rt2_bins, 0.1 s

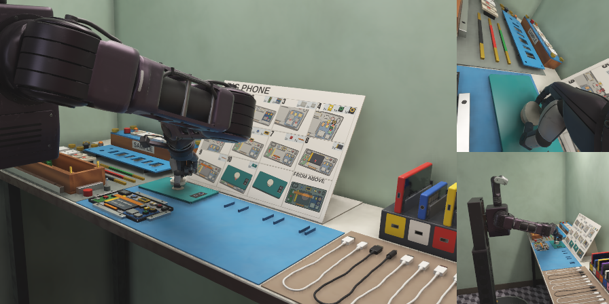R 537 120 16, 0 0 -100, 78 63 0, 19, tips 13 17 90, 14 61 91, 6 37 57, -8 33 52, -18 34 47. Base. Camera -247 -711 387, 74 63 -24, 65 -76 3

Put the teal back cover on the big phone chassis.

0 128 128 128 128 128 128 241 128 128 128 128 128 128 128 128 128 128 128 127 128 128 127 128 128 128
